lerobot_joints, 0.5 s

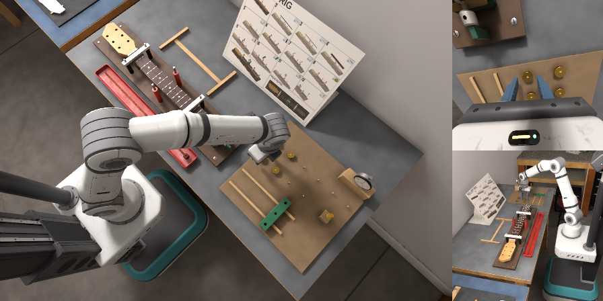R joints 30 21 101 0 58 -115, 507 -253 36, 0 0 -100, 100 -8 0, 40. Torso joints 355. Camera 251 -363 891, 20 23 -95, 72 -70 -2
{"j1.pos": 29.6, "j2.pos": 21.3, "j3.pos": 101.0, "j4.pos": 0.2, "j5.pos": 57.5, "j6.pos": -114.9, "grip.pos": 36, "t1.pos": 355.4}

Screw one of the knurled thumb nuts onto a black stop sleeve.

{"j1.pos": 29.5, "j2.pos": 22.6, "j3.pos": 102.6, "j4.pos": 0.2, "j5.pos": 54.7, "j6.pos": -114.9, "grip.pos": 36, "t1.pos": 355.4}
